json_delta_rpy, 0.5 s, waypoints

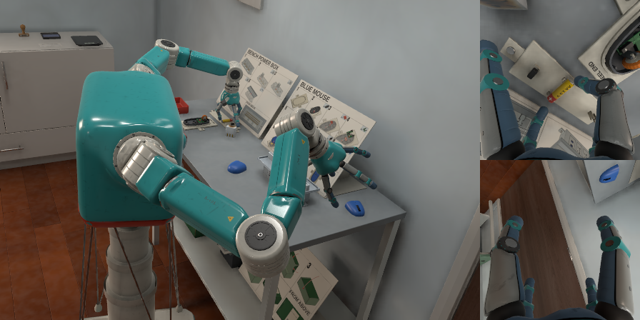R 522 -314 270, 77 -5 -64, 60 38 70, 126, tips 0 -73 123, 72 0 123, 0 72 123, -72 0 123. L 438 598 32, -2 10 -100, -97 -24 -1, 59, tips 0 36 123, 96 0 109, 0 -36 123, -95 0 110. Base. Camera -8 -1124 795, 25 84 -48, 97 -24 10

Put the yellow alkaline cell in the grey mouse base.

{"right": {"position": {"x": 0.1, "y": 0.7, "z": 0.1}, "rotation": {"roll": 0.2, "pitch": 0.1, "yaw": -0.2}, "thumb": {"thumb_x": 0.0, "thumb_y": 0.1, "thumb_z": 0.0}, "ring": {"ring_x": 0.1, "ring_y": 0.0, "ring_z": 0.0}}, "left": {"position": {"x": -0.6, "y": 0.3, "z": -10.8}, "rotation": {"roll": 0.0, "pitch": 0.3, "yaw": 0.3}, "grip": 0.26, "thumb": {"thumb_x": 0.0, "thumb_y": -10.7, "thumb_z": -1.3}, "index": {"index_x": -1.3, "index_y": 0.0, "index_z": 1.1}, "middle": {"middle_x": 0.0, "middle_y": 10.0, "middle_z": -1.4}, "ring": {"ring_x": 0.0, "ring_y": 0.0, "ring_z": -0.5}}}
